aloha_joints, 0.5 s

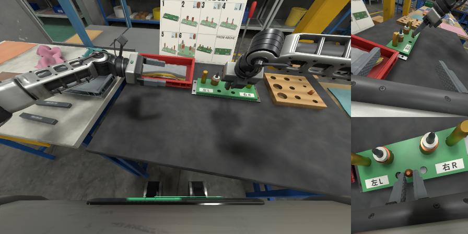R joints 92 53 -97 115 -119 77 77, 493 -222 888, 46 -9 -88, -18 -98 0, 14. L joints 68 46 -78 86 -27 46 -86, 504 51 938, 7 -98 -21, -100 -7 0, 110. Torso joints 342. Base. Head 0 55. Camera 112 0 1204, 57 0 -82, 0 -100 0
[1.181, 0.800, -1.367, 1.509, -0.465, 0.800, -1.502, 1.00, 1.604, 0.926, -1.691, 2.012, -2.072, 1.347, 1.340, 0.13, 0.342, 0.000, 0.000, 0.000, 0.001, 0.958]

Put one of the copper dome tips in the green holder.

[1.180, 0.800, -1.367, 1.509, -0.465, 0.801, -1.502, 1.00, 1.575, 0.827, -1.688, 1.975, -2.100, 1.363, 1.405, 0.07, 0.342, 0.000, 0.000, 0.000, 0.001, 0.958]
